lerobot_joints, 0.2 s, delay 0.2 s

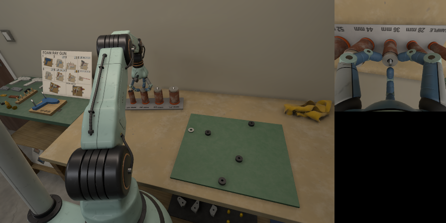R joints -18 54 54 -3 66 -53, 625 209 100, 0 -1 -100, 30 95 0, 37, tips 0 -28 132, 23 13 132, -22 13 132. Torso joints 300. Base. Camera -204 -253 664, 73 29 -62, 30 -95 -9
{"j1.pos": -18.4, "j2.pos": 53.8, "j3.pos": 53.8, "j4.pos": -2.5, "j5.pos": 66.4, "j6.pos": -53.1, "grip.pos": 26, "thumb_x.pos": 0.0, "thumb_y.pos": -27.6, "thumb_z.pos": 132.2, "index_x.pos": 23.2, "index_y.pos": 12.7, "index_z.pos": 132.2, "middle_x.pos": -22.1, "middle_y.pos": 12.7, "middle_z.pos": 132.4, "t1.pos": 300.0, "forward.pos": 0.0, "left.pos": 0.0, "turn_left.pos": 0.0}

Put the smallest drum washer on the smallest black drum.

{"j1.pos": -17.1, "j2.pos": 47.6, "j3.pos": 59.3, "j4.pos": -2.3, "j5.pos": 67.1, "j6.pos": -54.0, "grip.pos": 33, "thumb_x.pos": 0.0, "thumb_y.pos": -31.6, "thumb_z.pos": 132.2, "index_x.pos": 28.1, "index_y.pos": 15.9, "index_z.pos": 132.3, "middle_x.pos": -27.9, "middle_y.pos": 16.0, "middle_z.pos": 132.6, "t1.pos": 300.1, "forward.pos": -0.1, "left.pos": -0.2, "turn_left.pos": 0.0}
